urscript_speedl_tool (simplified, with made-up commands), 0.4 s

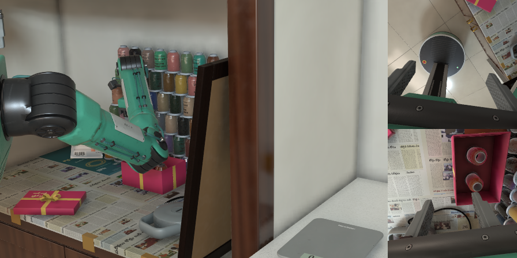R -197 572 1919, 4 100 5, 50 -6 86, 60. L -554 233 1595, 0 100 0, 99 0 13, 110. Camera 775, -1 28 96, 100 3 0

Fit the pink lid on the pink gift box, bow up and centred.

right: speedl(in_tool([0.183, -0.206, 0.037, 0.09, 0.01, -0.40]), a=5)
right: rq_move(140)
left: speedl(in_tool([-0.001, 0.001, 0.000, 0.00, 0.00, 0.00]), a=5)
left: rq_move(0)
